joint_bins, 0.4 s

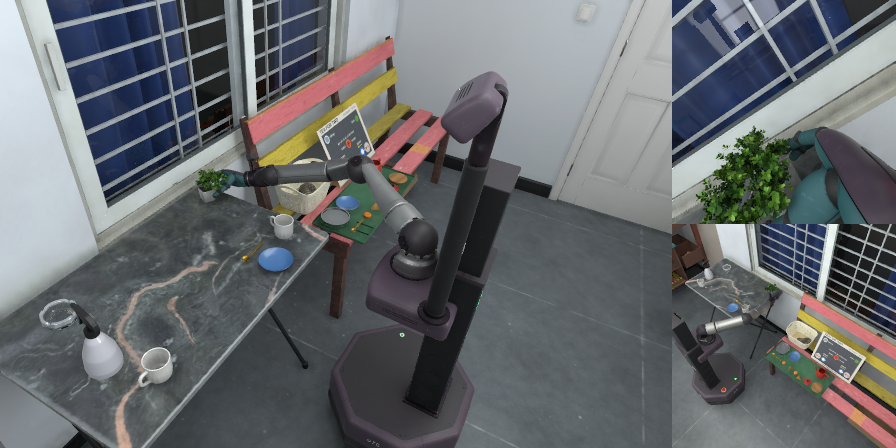R joints 34 84 59 50 35 15 -26, 867 -15 785, 42 84 -34, 90 -45 0, 83, tips 15 -3 125, 24 96 125, 7 96 126, -10 41 65, -22 40 57. Torso joints 500. Base. Camera -165 1059 1771, 33 -71 -62, -88 -47 7

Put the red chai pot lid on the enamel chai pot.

155 112 123 147 126 141 132 222 128 128 128 128 128 128 128 128 128 128 128 128 129 128 129 128 128 128 128
